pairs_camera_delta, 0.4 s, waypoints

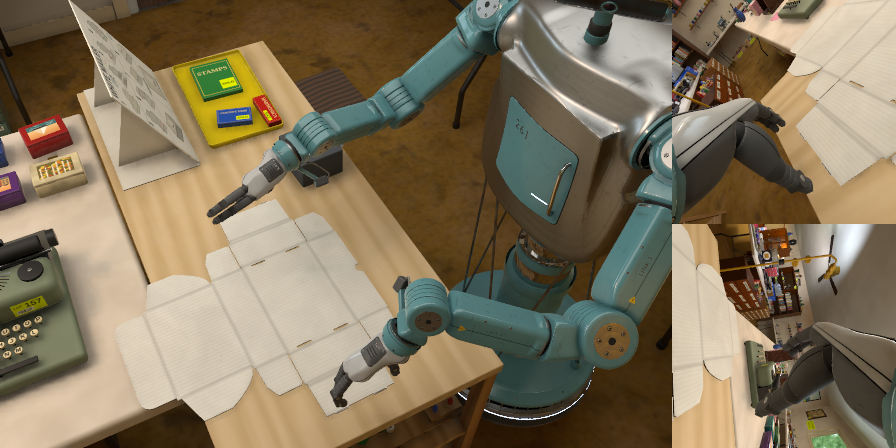R -210 -33 1306, -74 48 47, -32 37 -87, 89, tips 15 -5 125, 21 99 125, 4 99 125. L 55 277 1153, 9 62 78, 91 -38 20, 90, tips 15 6 124, 21 -99 125, 4 -100 125. Base. Camera 1899, -1 -65 -76

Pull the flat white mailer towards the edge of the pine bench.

R: position x=-9 y=+14 z=+74 rotation rx=-1.7 ry=+27.9 rz=-6.7 grip=+1 thumb thumb_x=+0 thumb_y=+0 thumb_z=+0 index index_x=+0 index_y=+0 index_z=+0 middle middle_x=+0 middle_y=+0 middle_z=+0 | L: position x=-29 y=+5 z=+22 grip=+1 thumb thumb_x=+0 thumb_y=+0 thumb_z=+0 index index_x=+0 index_y=+0 index_z=+0 middle middle_x=+0 middle_y=+0 middle_z=+0 | base forward=+0 left=+0 turn_left=+0.0
